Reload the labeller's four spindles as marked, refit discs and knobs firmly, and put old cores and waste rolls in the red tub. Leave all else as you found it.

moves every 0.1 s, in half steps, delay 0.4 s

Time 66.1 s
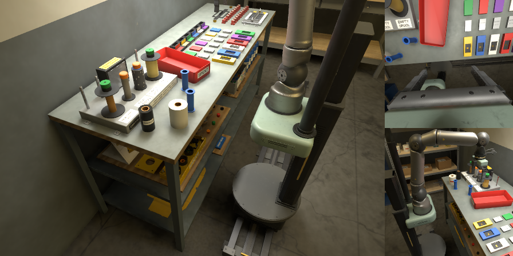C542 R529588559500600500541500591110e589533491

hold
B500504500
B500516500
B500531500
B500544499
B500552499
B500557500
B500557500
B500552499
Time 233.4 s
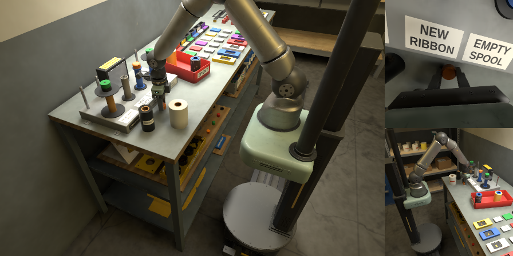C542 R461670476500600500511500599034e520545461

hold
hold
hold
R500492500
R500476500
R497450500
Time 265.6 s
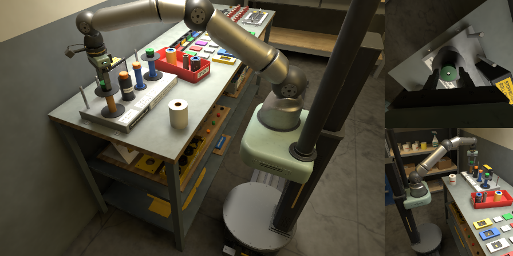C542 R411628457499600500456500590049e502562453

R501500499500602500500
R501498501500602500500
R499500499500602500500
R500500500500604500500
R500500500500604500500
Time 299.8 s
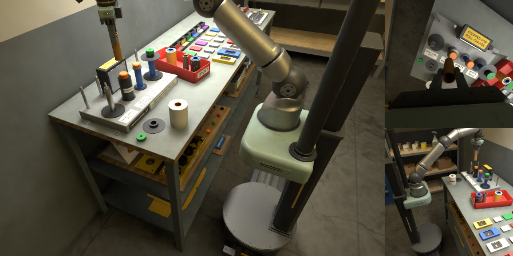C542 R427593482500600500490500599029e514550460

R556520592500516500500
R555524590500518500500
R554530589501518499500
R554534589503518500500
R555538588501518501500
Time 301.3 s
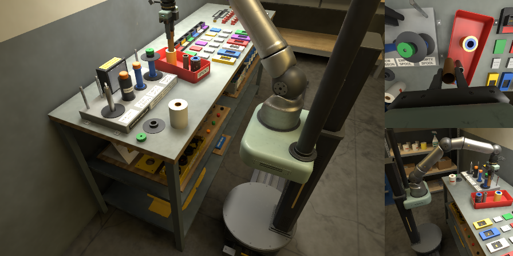C542 R471625556500600500541500591029e530551489

R504572504500506500500
R500548500
R499528499
R500512500
hold
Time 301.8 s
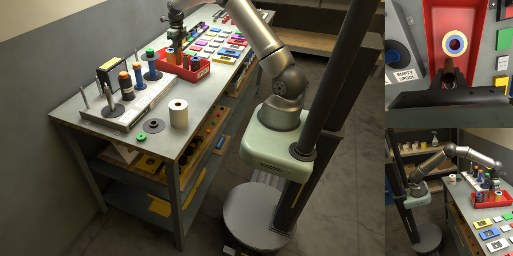C542 R476647563500600500552500585029e528559496

hold
R500502500500500500518
hold
hold
hold
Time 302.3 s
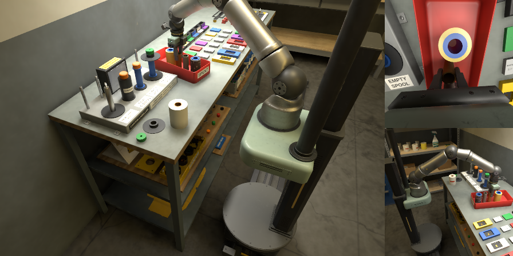C542 R476653563500600500553500585029e528561497

R499490499
R499476499
R500454497
R500432494
R502422474500500500540
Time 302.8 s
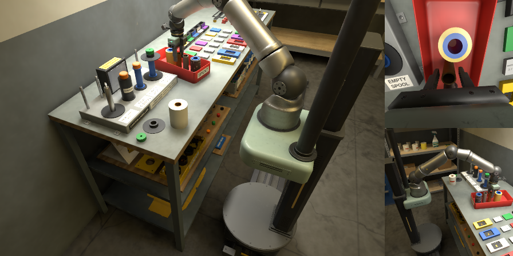C542 R476653563500600499553500585047e528561497

R504432446500500500540
R505450422500500500538
R503468407
R504482399
R507490397
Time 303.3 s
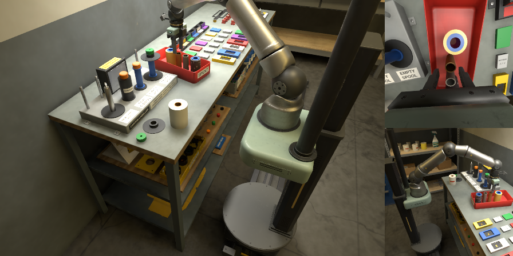C542 R476637559500600500553500585077e531551490

R507496397
R505500395
R504506397
R505508395
R506510398
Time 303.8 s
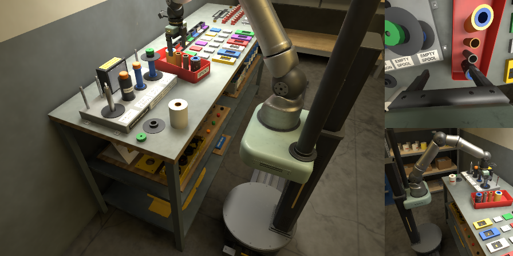C542 R477631529500600500553500585100e538536472

R506512398
R506514398
R506514398
R506516398
R504518397
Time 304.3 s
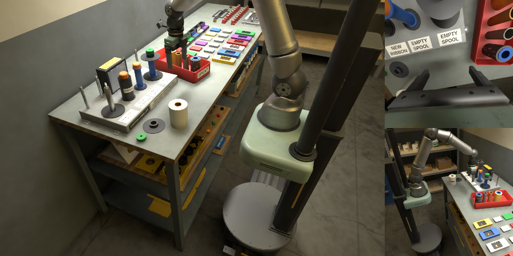C542 R479633503500600500553500585100e545528459

R504520397
R506520398
R506520404
R506518412
R504516429
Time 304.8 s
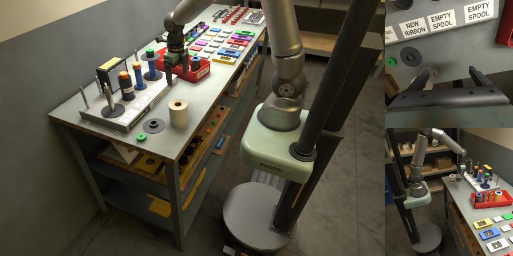C542 R480637475500600500553500585100e549525449

R502510455
R501506476
hold
hold
hold
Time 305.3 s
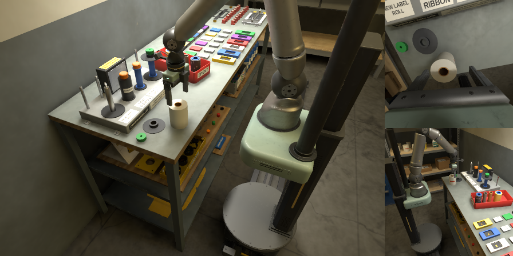C542 R481642451500600500553500585100e549524443

hold
R500500500
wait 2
R500512500
R499526499500502500500
R499540499
R500546500
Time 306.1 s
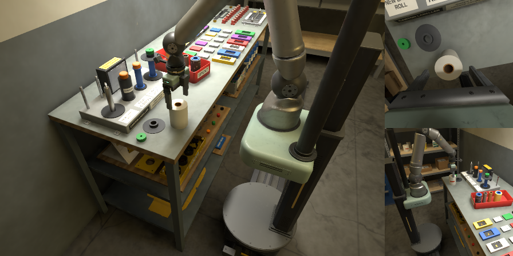C542 R481643450500600500553500585100e549525443

R500538500
R500522500
R501510499
hold
R500500500
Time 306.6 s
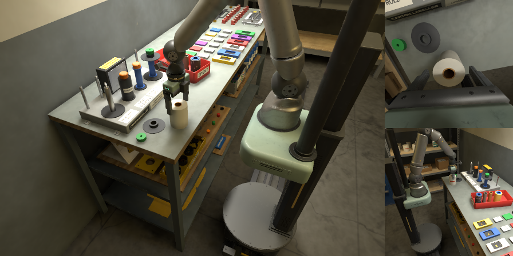C542 R481652449500600500553500585100e542527444

R500500500500500500471
hold
R500500500
hold
hold
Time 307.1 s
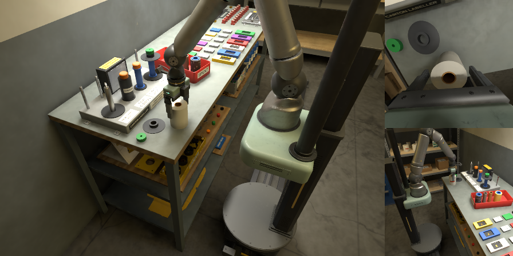C542 R481654449500600500553500585099e541528444

hold
R500484500
R499464501
R492434500
R483410500
R472400504
R459404505
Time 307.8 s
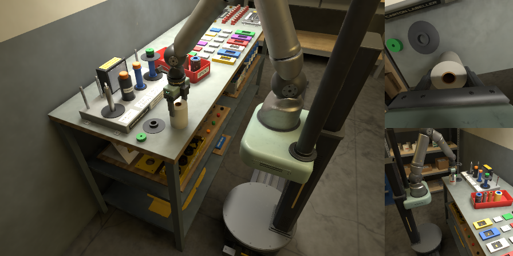C542 R481652449500600500553500585075e544527444

R442412506
R432420508
R422430509500498500500
R415440508
R408450510501500501500
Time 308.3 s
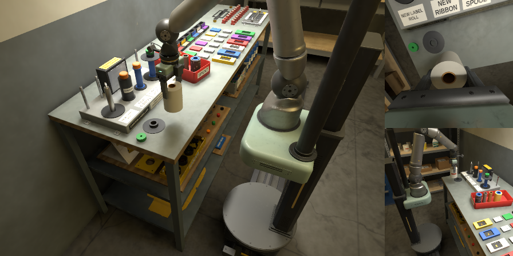C542 R474628450500600500553500585075e551524443

R404456511
R403462510
R398468509
R397474510
R397480513
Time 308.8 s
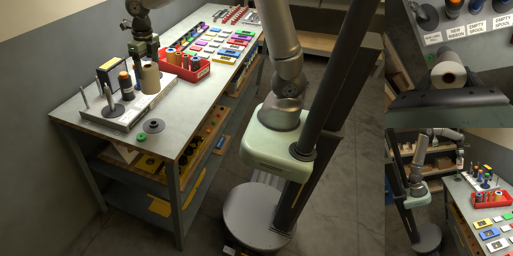C542 R451610453500600500553500585075e536530445

R407484511
R418488508
R439492506
R459496505
R479494502
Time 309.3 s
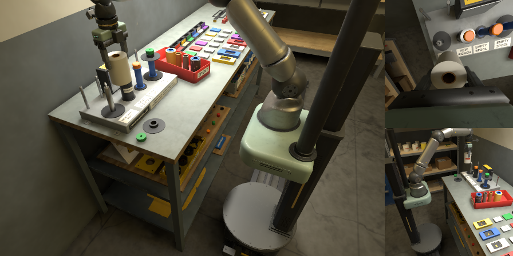C542 R423604456501600500553500585075e510550448

R493496499500498500500
hold
hold
R501512501
R501526501
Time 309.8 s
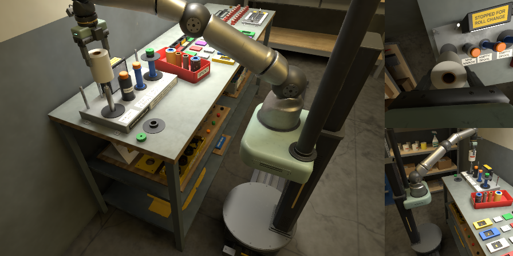C542 R411603457500600500553500585075e498567448

R501534501
R500540500
R500540500
R500542500
R500554500
